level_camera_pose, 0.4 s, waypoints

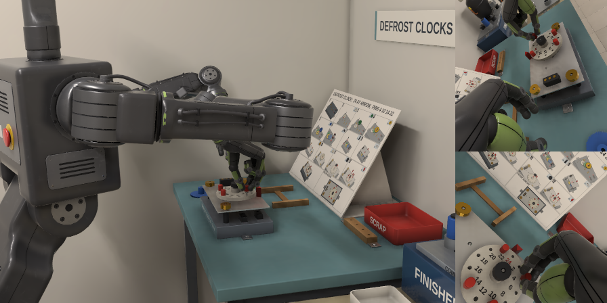R 32 405 1301, 0 100 1, 92 -1 39, 3, tips 15 37 124, 24 55 125, 6 54 125, -9 40 58, -21 40 53. L -16 388 1548, 1 100 0, -50 0 86, 35, tips 15 -22 125, 24 -72 125, 7 -72 125, -10 -40 66, -21 -39 60. Base. Camera 514, -1 24 97, 100 3 0
R508601575500600501592499539003t500500500i500500500m500500500r500500500l500500500 L496597637501600500450500586035t500500500i500500500m500500500r500500500l500500500 B500500500

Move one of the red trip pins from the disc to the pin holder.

R514594573500600501592499539000t501510497i499494498m500496498r499502499l500501499 L496597637500600500450500586036
